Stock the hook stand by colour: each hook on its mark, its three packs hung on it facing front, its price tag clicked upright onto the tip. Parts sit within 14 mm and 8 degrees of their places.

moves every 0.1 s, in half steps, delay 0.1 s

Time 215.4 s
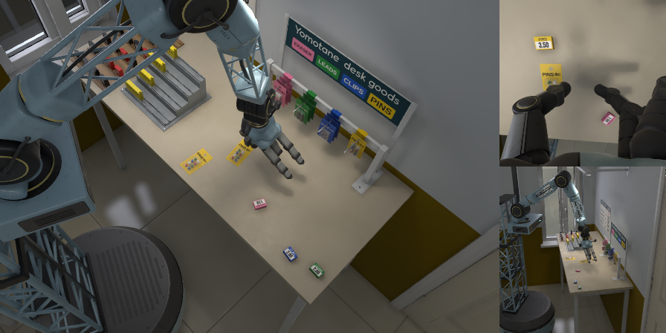C560 R521791437513599509578495438043t500466676i530625657m500532678r470623658e482615401

R432526531462496530500e522556542
R445520527467498526500
R456514521475498519500
R468508514481498513500
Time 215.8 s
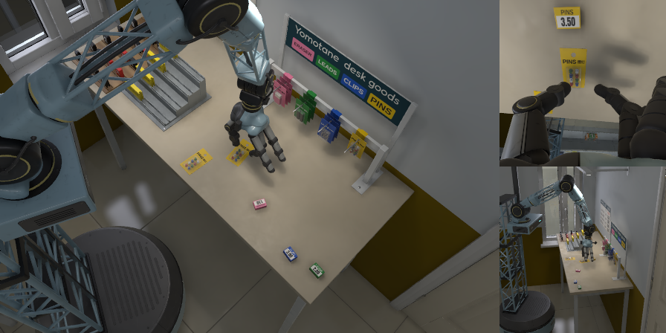C560 R505796443490598482580497440043t500466676i530625657m500532678r470623658e486625408

R480506508487498508500
R493502503
R499500502499500502500
hold
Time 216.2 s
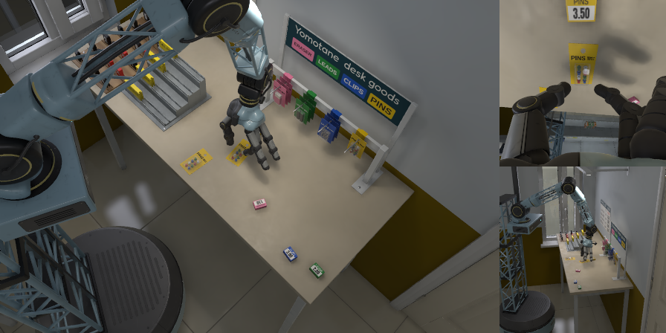C560 R502797445486596474581496441043t500466676i530625657m500532678r470623658e486629413

hold
R500504500
R500516500
R500528500
